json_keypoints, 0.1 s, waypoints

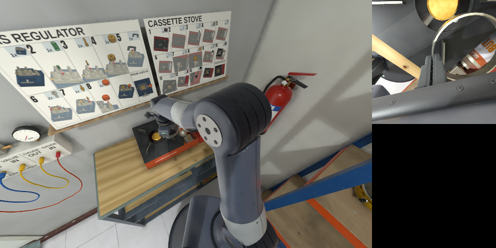R 381 358 957, 5 1 -100, 97 22 6, 1. Base. Camera 17 173 1497, 65 15 -75, 23 -97 0
{"arm": {"points": [374.2, 356.5, 1076.7, 370.3, 355.1, 956.3, 391.2, 359.9, 957.5]}, "base": [0.0, 0.0, 0.000]}

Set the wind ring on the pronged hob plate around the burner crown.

{"arm": {"points": [347.1, 408.3, 1075.5, 342.4, 408.5, 955.1, 362.1, 412.0, 956.0]}, "base": [-0.3, 0.1, 0.000]}
